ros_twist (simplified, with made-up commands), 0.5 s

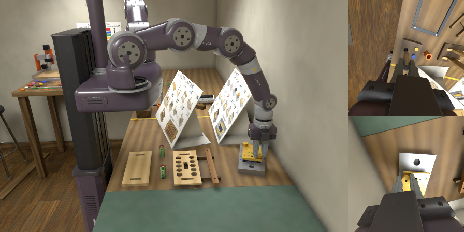R 526 -62 923, 0 1 -100, -100 2 0, 23. L -3 605 1018, 0 0 -100, 100 9 0, 17. Base. Camera 188 -994 1488, 0 92 -39, 100 -2 -3

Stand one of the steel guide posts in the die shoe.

right_twist: {linear: {x: 0.000, y: 0.001, z: -0.001}, angular: {x: 0.00, y: 0.00, z: -0.64}}
right_gripper: {position: 0.038}
left_twist: {linear: {x: 0.000, y: 0.000, z: 0.000}, angular: {x: 0.00, y: 0.00, z: 0.00}}
left_gripper: {position: 0.008}
cmd_vel: {linear: {x: 0.000, y: 0.000}, angular: {z: 0.000}}
